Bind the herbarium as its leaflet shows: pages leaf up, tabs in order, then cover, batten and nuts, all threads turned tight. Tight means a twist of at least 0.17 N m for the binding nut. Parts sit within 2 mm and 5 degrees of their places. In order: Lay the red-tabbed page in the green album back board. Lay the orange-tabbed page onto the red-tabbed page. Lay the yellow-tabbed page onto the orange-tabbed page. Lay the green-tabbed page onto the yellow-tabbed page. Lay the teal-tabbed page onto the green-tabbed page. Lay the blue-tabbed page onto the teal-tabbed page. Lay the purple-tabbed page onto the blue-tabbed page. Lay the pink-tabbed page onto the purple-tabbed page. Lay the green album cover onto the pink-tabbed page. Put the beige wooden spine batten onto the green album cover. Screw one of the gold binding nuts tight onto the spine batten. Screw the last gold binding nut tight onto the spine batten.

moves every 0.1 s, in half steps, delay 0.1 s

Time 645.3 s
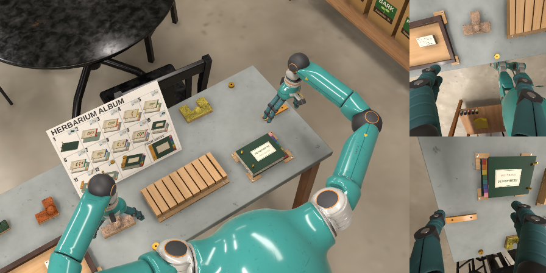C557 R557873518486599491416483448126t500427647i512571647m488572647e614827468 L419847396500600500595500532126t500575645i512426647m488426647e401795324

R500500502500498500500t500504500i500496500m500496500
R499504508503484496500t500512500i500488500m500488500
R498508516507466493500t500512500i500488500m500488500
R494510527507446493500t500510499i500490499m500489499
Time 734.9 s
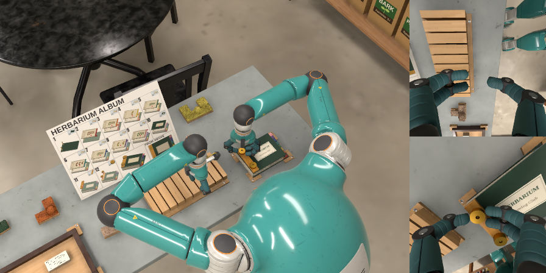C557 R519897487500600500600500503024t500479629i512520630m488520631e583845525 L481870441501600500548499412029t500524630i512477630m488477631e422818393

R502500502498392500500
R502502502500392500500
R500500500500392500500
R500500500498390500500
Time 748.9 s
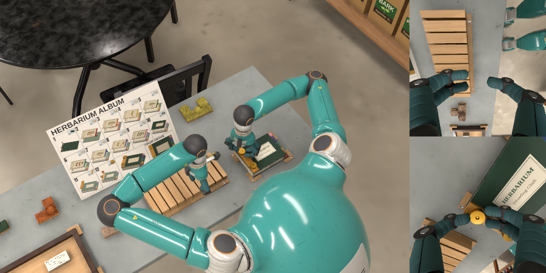C557 R519897488500600500593500463021t500480629i512518630m488519630e583845525 L481870441501600500548499412029t500524630i512477630m488477631e422818393

Ri500495500m500495500
Ri500501500m500495500
R498500500t500504498i500498499m500498499
Rt500512494i500492496m500494496
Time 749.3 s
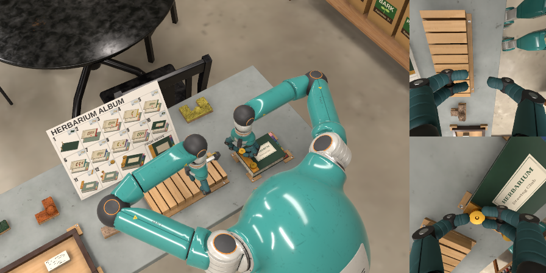C557 R519897488500600500593500463019t500478630i512515631m488514631e583845525 L481870441501600500548499412029t500524630i512477630m488477631e422818393

Rt500516492i500488494m500490494
hold
Ri500486493m500488493
Rt500513493
hold
R500500500500502500500
R500500500500512500500
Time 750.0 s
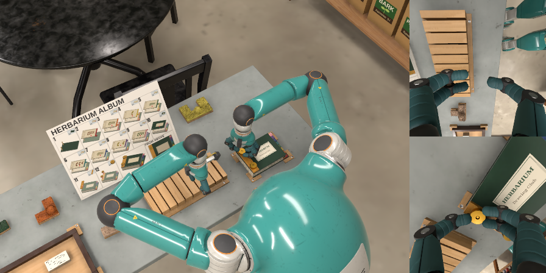C557 R519897488500600500593500463016t500482629i512515631m488515631e583845525 L481870441501600500548499412029t500524630i512477630m488477631e422818393

R498500500500524500500
R498500498500530500500t500514492m500487492
R498500498500530500500t500516491i500485491m500485491
R498500498500530500500t500518490i500484490m500483490
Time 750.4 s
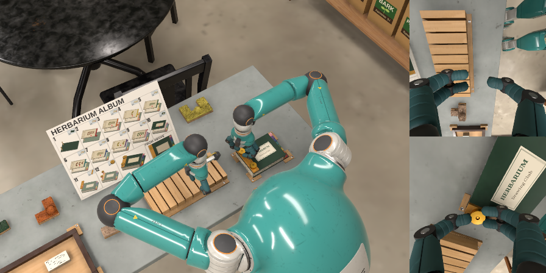C557 R519897488500600500585500447016t500482629i512514631m488515631e583845525 L481870441501600500548499412029t500524630i512477630m488477631e422818393

R498500496500528500500t500519489i500483489m500482489
R498500496500522502500
R498500496500516502500
R500500500500498500500
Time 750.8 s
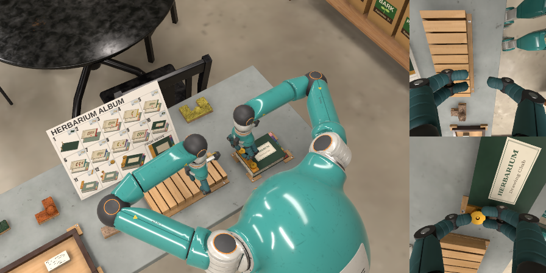C557 R519897488500600500575500433016t500482629i512514631m488515631e583846525 L481870441501600500548499412029t500524630i512477630m488477631e422818393

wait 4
Rt500515492i500486492m500485491
Rt500506497i500494497m500494497
Rt500499500i500501500m500501500
Rt500498500i500502500m500502500
Rt500497500i500504500m500504500
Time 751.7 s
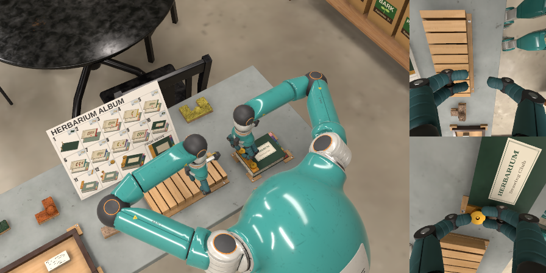C557 R519897488500600500576500435017t500481629i512514631m488516631e583845525 L481870441501600500548499412029t500524630i512477630m488477631e422818393

Rt500496500i500505500m500504500
Rt500496500
Rt500499500i500504500m500503500
hold
